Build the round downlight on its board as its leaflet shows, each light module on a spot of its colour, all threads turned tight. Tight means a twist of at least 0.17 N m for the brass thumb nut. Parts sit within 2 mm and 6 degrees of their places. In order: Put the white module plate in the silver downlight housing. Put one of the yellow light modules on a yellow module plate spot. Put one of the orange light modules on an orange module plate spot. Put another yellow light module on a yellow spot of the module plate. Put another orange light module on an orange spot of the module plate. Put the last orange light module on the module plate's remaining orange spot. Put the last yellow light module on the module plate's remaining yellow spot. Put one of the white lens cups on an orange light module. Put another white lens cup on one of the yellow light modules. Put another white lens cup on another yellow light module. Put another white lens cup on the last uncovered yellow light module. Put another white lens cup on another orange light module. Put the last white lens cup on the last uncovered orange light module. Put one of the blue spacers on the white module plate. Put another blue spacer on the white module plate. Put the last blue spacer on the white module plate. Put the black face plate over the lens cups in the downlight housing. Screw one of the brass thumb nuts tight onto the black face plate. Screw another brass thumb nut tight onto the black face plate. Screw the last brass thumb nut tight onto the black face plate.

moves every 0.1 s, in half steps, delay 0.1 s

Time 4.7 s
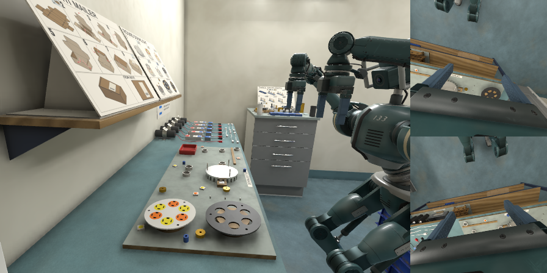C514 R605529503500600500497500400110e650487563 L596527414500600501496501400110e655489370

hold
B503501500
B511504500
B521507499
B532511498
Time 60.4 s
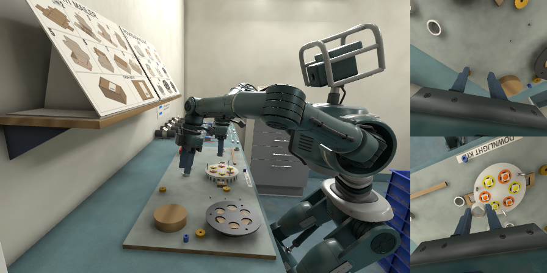C514 R519577468500600501486500401032e551513537 L483575420483598493539500408042e542513368

R505530483 L490506494499512502500
R501530496e494508495
R500522500e497504497
R500512500e498502499
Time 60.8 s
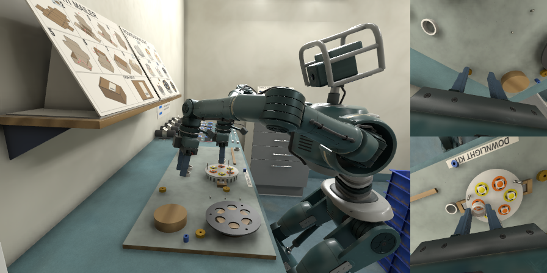C514 R520584464500600500486500401032e548515533 L482576419482598494532500405042e542515367

hold
hold
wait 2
R500504500
R502510501
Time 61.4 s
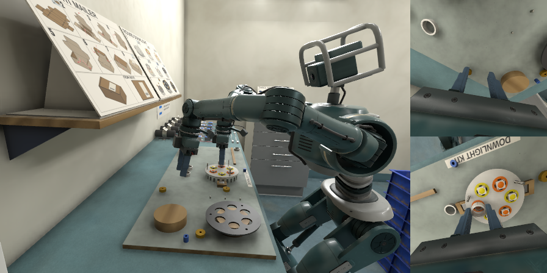C514 R520585464500600500486500401032e548515533 L482576419482598494533500405042e542515367

R502512501
R500512500
R500510500
R500506500
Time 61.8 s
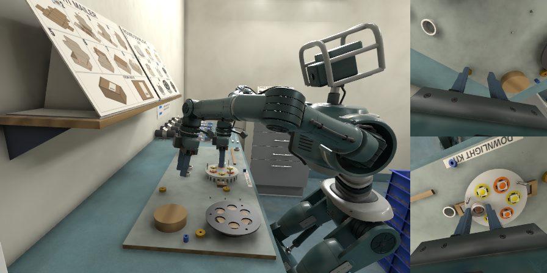C514 R521587464500600500486500401032e548516533 L482576419482598494533500405042e542515367

R500504500
hold
hold
R500500500
R500498500500500500510
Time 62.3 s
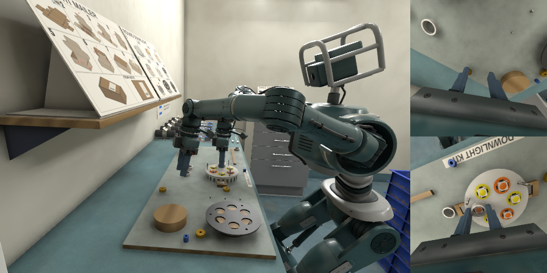C514 R521588464500600500486500401032e548517533 L482576419482598494533500405042e542515367

R500498500500500500507
hold
hold
R500498500
R500484500
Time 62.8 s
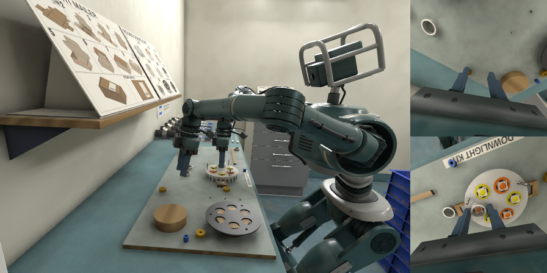C514 R521587464500600500486500401039e548516533 L482576419482598494533500405042e542515367

R500468500
R502456501
R500452506 L500500503
R502464528 L503500518500502500500
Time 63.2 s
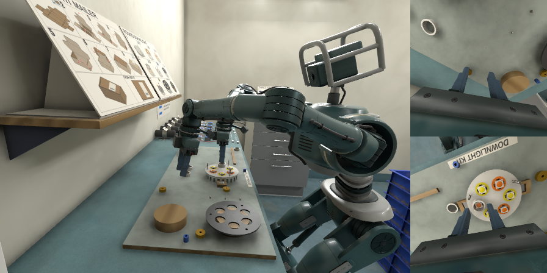C514 R521580464500600500486500401039e549514533 L482576419482598494533500405042e542515367

R504482554500500500503 L502502537500504500500
R507494578e534498564 L503502561500508500500
R507498592e542502574 L502502576500510500500
R509502599e548510576 L504504589500512500500
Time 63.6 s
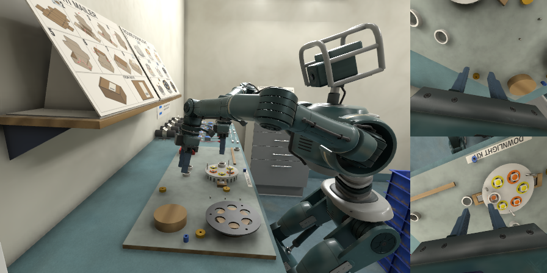C514 R522576477499600500486500401042e554512543 L482577429482598495529500404042e540515372

R510506601e552516575 L505506595500514500500
R510508601e554520572 L507508599500514500500
R510508601e557522566 L507508599502514501500
R508510600501500498500e556526560 L505512595502514501500
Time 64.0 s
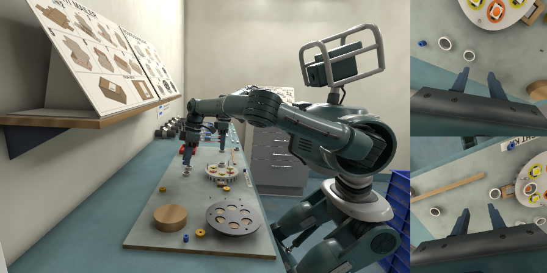C514 R523577500499600500486500401042e565516559 L483578449482598496519500402042e537516388

R509514599e558530556 L504518589500512500500
R508518597e558528549 L504522575500510500500
R509520593e557526542 L504524559502508501500
R508520579 L502522537502506501500
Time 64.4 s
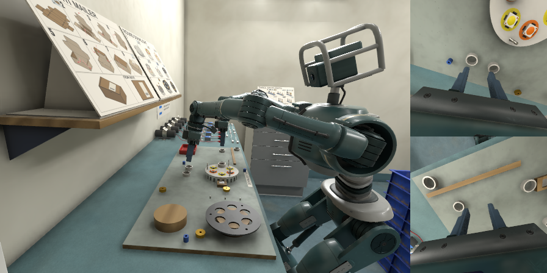C514 R525581521500600500486500401042e578522572 L484582467482598498510500401042e536521405

R506522563500500500500 L501522520500506500500
R503522542 L499516507
R500522527 L499508502
R501516511
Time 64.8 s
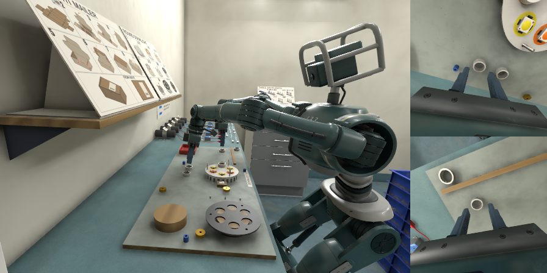C514 R526585534500600500486500401042e587527578 L485586471482598499507500400042e536524410

R500508503 L500502500
hold
hold
hold
L501518498
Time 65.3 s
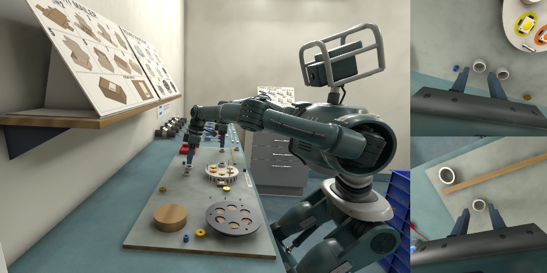C514 R526587534500600500486500401042e587528578 L485587472481598499507500400042e536524410

L501536498
L498534499
L500520500
R500500500 L500512500
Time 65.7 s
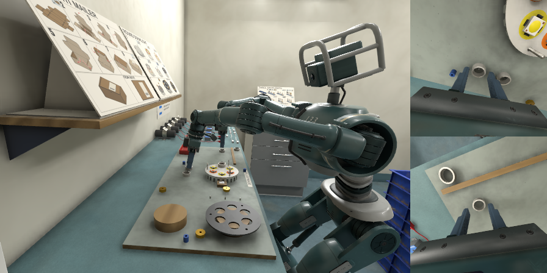C514 R526587534500600500486500401042e587528578 L485592471481598499507500400042e535527410

L500510500
hold
hold
hold
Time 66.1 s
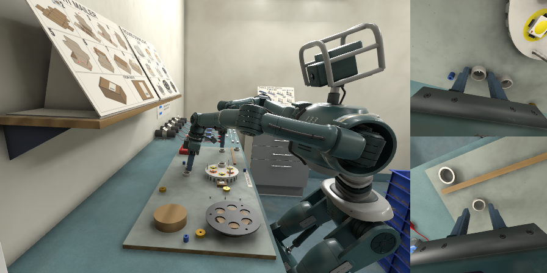C514 R526587534500600500486500401042e587528578 L485594471482598499507500400042e535528410

hold
L500500500499500502484
hold
hold
hold
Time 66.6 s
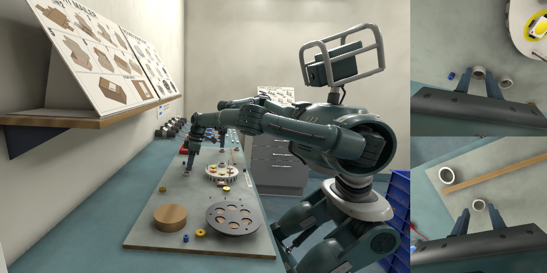C514 R526587534500600500486500401042e587528578 L485594471481598498507499400032e535528410

L500498500
L500486500501496498500
L504474498501490498500
L514460493500482500500
L526452488500474500500
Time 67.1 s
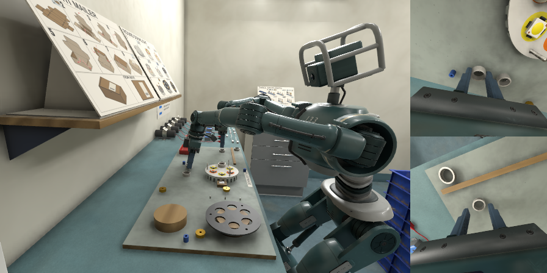C514 R526587534500600500486500401042e587528578 L485591471481598498511500401032e535526410

L541450483500470500500e510450477
L555456479500468500500e512446471
L564464476501466498500
L568474474501466498500
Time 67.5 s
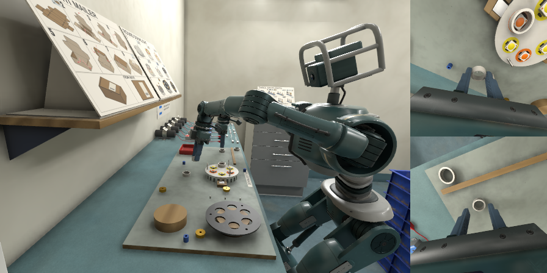C514 R526587534500600500486500401042e587528578 L494581468482598494532500405032e537516405

L565486474500468500500
L559498478498472499500
L546512484498478499500
L528522490500482500500
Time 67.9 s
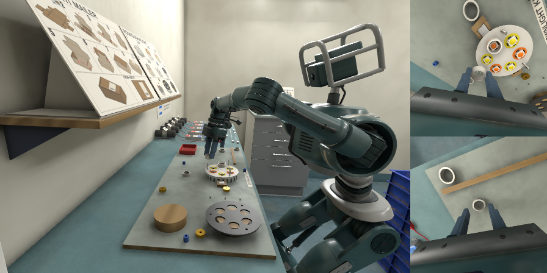C514 R526587534500600500486500401042e587528578 L508578462484598490553500415032e540509398

L512528495
L504526498
L500518500
L499510502
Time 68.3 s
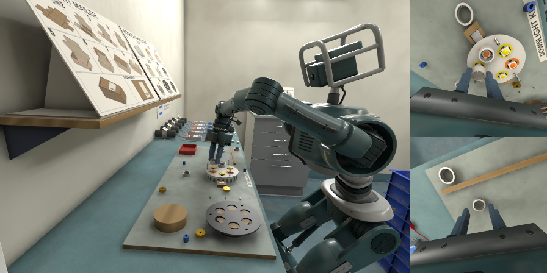C514 R526587534500600500486500401042e587528578 L512583461485598489560500420032e539510397

L500506500
L500502500
hold
hold
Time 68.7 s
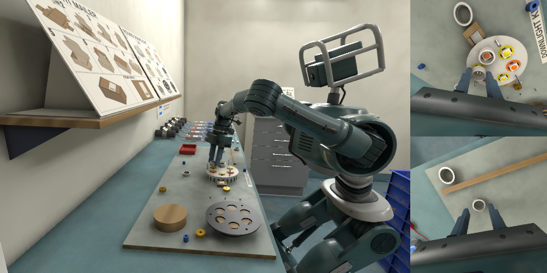C514 R526587534500600500486500401042e587528578 L512584461485598489560500420032e539510397

R500518500 L500506500
R498534499 L500512500
R498532499 L502512501
R500520500 L502510501
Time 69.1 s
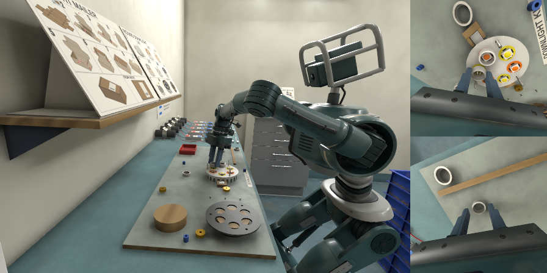C514 R526592534500600500486500401042e587529578 L512586461485598489560500420032e539511397

R501512498 L500508500
R500510500 L500506500
L500504500
hold
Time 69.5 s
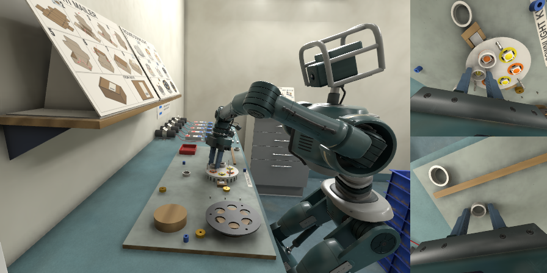C514 R526594534500600500486500401042e587530578 L512587461485598489560500420032e538512398

R500500500
hold
hold
L500500500
R500500500500500500485 L500498500500500500510
L500498500500500500507
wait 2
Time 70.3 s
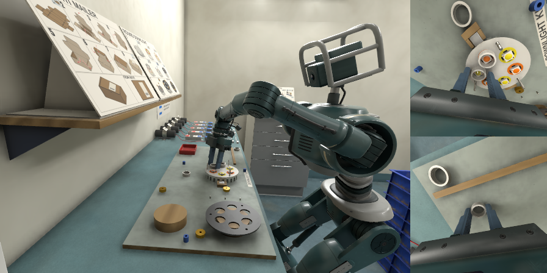C514 R526594534500600500486500401031e587530578 L512587461485598489560500420042e538512398

R500498500 L500498500
R501486496500502500500 L500482500e507484501
R501470487500506500500 L498464499
R501460466500510500500e482476487 L495454496500502500500
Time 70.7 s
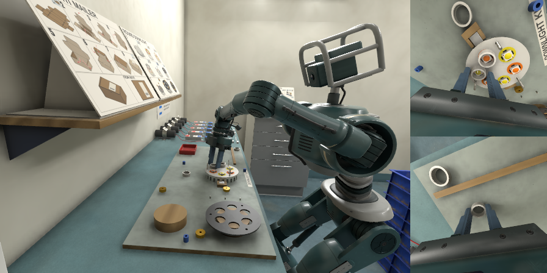C514 R526593534500600500485500401031e587530578 L512586461485598489560500420039e539510398

R500458442500516500500e470468479 L491452489500506497503
R502460419500520500500e458466472 L474464475501514493500
R502466406500522500500e449468464 L457478457502522491500
R502472401500522500500e445464454 L441488443502528489500
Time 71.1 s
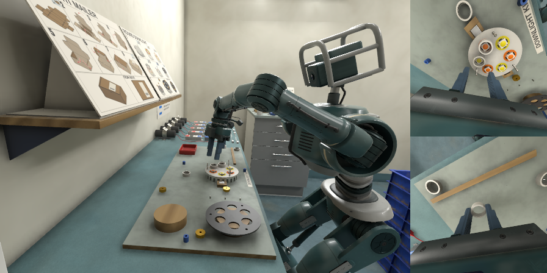C514 R526584522500600500474500403031e581524574 L509576458486599490555499417042e540507394

R502476398498522499500e444464448 L432492432503532487500
R503480396498522499500e442466441 L429496430505534488500
R503486396500522500500e443470437 L430500431505534488500
R503488396499522502500e447470430 L438504440504532490500
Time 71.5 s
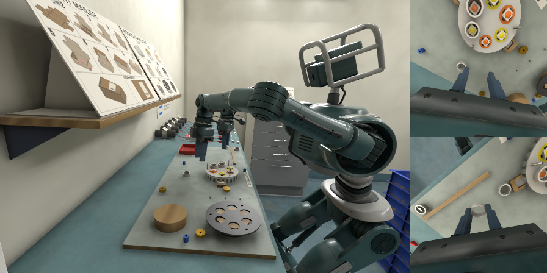C514 R527579500500600500458501409031e568516562 L495574445493600495534498406042e539513384

R503490396499524502500 L448508450504528493500
R503492396499524502500 L465512464504520495500
R503496399498522499500 L477512477503512497500
R502500409498520499500 L488508489500508497500
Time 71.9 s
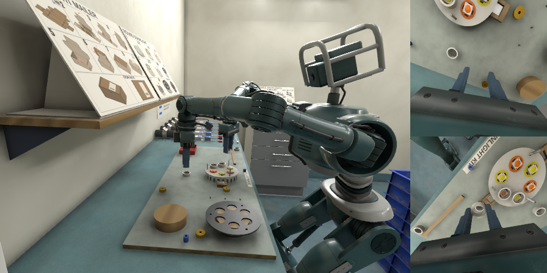C514 R528577477500600501443500418031e557510546 L484576434499600500515500401042e537518380

R502504422499516502500e476488434
R502516446499512502500
R501526469499508502500 L502500501
R499532489
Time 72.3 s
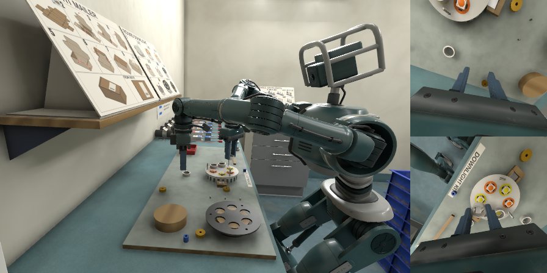C514 R529578460500600500433500425031e551509531 L482577432500600500511500401042e536520381

R500530497
R500520500500500500500
R500510500
hold
